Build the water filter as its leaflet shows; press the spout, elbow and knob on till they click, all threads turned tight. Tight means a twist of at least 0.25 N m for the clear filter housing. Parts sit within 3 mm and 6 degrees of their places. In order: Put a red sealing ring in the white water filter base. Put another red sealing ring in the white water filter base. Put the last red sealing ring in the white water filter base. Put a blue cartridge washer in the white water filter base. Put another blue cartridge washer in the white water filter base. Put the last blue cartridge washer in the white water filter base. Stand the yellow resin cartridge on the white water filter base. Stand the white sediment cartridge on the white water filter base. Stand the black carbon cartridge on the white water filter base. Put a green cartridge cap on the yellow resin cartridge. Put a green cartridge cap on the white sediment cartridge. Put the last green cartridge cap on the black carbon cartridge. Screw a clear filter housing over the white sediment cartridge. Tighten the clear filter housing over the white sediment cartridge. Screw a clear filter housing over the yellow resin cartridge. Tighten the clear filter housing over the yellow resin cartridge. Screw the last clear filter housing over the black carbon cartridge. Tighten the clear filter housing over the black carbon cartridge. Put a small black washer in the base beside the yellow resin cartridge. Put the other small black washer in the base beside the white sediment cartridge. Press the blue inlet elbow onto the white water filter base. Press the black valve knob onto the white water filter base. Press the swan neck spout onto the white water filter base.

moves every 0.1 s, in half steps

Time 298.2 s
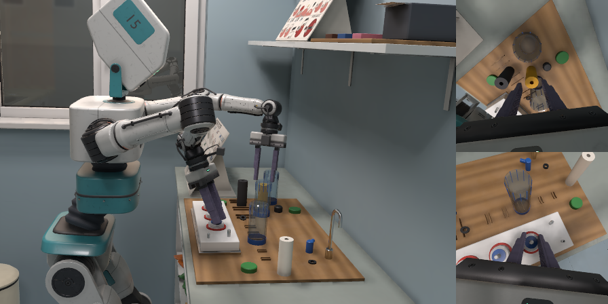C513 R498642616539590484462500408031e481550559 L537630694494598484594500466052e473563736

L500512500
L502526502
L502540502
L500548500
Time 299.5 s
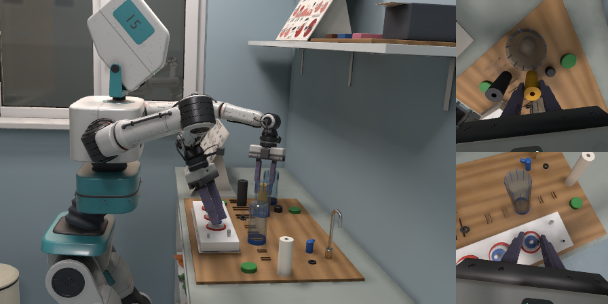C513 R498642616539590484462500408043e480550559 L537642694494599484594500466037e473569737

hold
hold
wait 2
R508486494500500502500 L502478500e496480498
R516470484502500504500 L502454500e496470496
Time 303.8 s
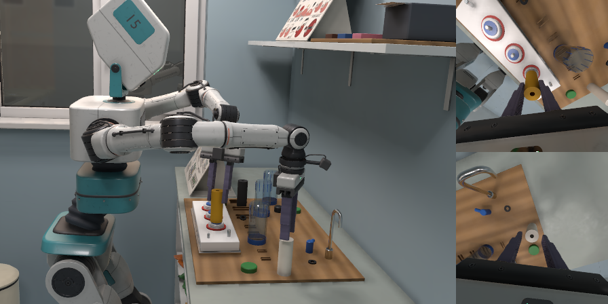C513 R543631563500600500466500406052e472560539 L495627617493598484592500462037e475552698

R500538500
R500546500
R500542500
R500530500
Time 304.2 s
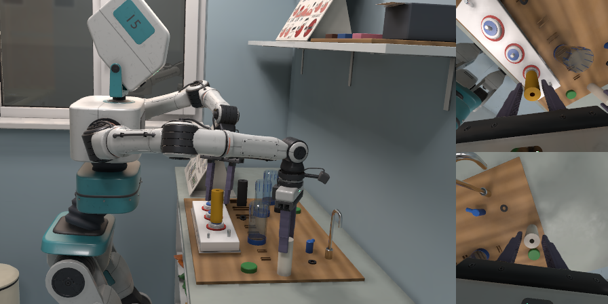C513 R543640563500600500466500406052e472564538 L495627617493598484592500462050e475553699

R500514500
hold
hold
R500500500500500500476
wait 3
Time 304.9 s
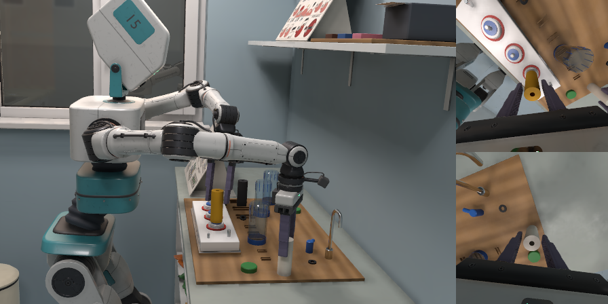C513 R543642563500600500466500406052e473565538 L495627617493598484592500462050e475553699

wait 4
R500498500500500500490
hold
hold
R500500500
hold
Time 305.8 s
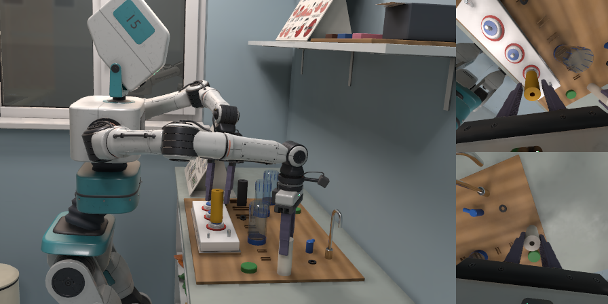C513 R543642563500600500466500406035e473565538 L495627617493598484592500462050e475553699

L500490500
L500472500
R500488500 L500448504
R498468502e496480502 L502426510
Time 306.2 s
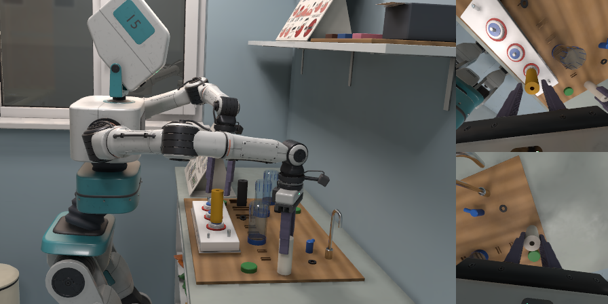C513 R543640563500600500466500406035e472564538 L495618618493598484592500462050e474550699

R494442512 L510428532502500500500
R486418524 L520450564504500498500
R478410540 L527474588506498498500
R468416556 L531492596506498498500
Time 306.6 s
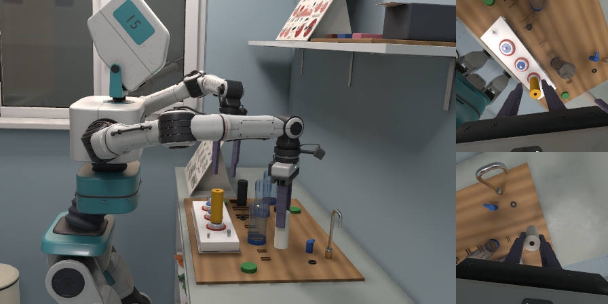C513 R539622570501600500466500406035e471557539 L500609633495599487593500463050e472545708

R462428568 L531506596506498500500e492496568
R456442578 L531512598506498500500
R452454586500502502500e498466518 L531514598506500498500
R451464590e502468522 L531518596506500498500
